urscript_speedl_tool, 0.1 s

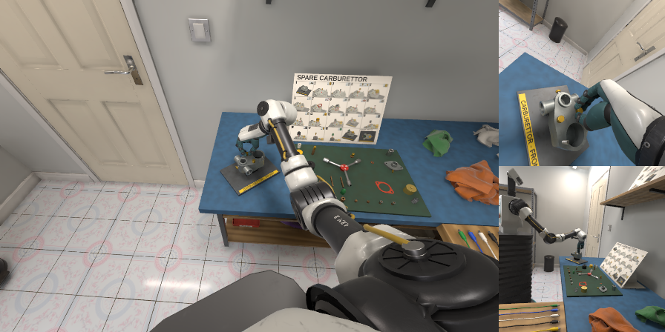R -5 589 570, -5 100 1, -98 -5 21, 4, tips 14 38 124, 24 55 125, 7 59 125, -9 40 61, -21 40 55. Base. Head -26 49. Camera 694, 0 76 65, 100 0 0

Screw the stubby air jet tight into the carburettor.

speedl(in_tool([0.010, 0.003, -0.002, 0.00, -0.06, 1.25]), a=5)
rq_move(255)
set_thumb([0.000, 0.000, 0.000])
set_index([0.003, 0.012, 0.006])
set_middle([0.000, 0.000, 0.000])
set_ring([0.000, 0.000, -0.009])
set_little([0.000, 0.006, -0.014])
set_base([0.000, 0.000, 0.00])
set_head([0.00, 0.00])
